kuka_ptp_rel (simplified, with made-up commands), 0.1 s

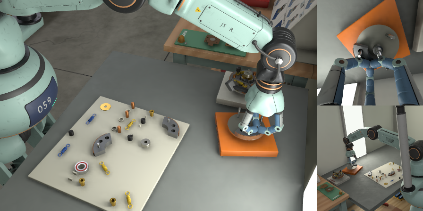R joints -6 67 44 -1 64 -41, 676 70 55, 0 0 -100, 68 73 0, 1, tips 0 -8 132, 8 4 132, -7 4 132. Torso joints 302. Base. Camera 639 -614 717, -24 70 -67, 95 32 0

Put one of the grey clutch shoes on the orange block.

GRIP(0.1)
SET_thumb({thumb_x 0.0, thumb_y -2.2, thumb_z 1.3})
SET_index({index_x 2.9, index_y 0.9, index_z 2.2})
SET_middle({middle_x -2.3, middle_y 1.7, middle_z 1.8})
